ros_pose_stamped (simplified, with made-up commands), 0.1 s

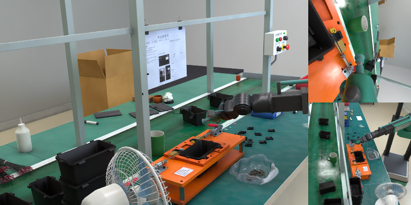R 582 -583 168, 40 -77 -50, 23 -44 87, 40. Camera 1320 589 643, -39 -88 -27, -91 42 -5
pose: {position: {x: 0.5822, y: -0.5831, z: 0.1683}, orientation: {x: 0.841, y: 0.206, z: 0.118, w: 0.486}}
gripper: {position: 0.0400}

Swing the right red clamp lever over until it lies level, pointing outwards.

pose: {position: {x: 0.5820, y: -0.5881, z: 0.1603}, orientation: {x: 0.841, y: 0.206, z: 0.118, w: 0.486}}
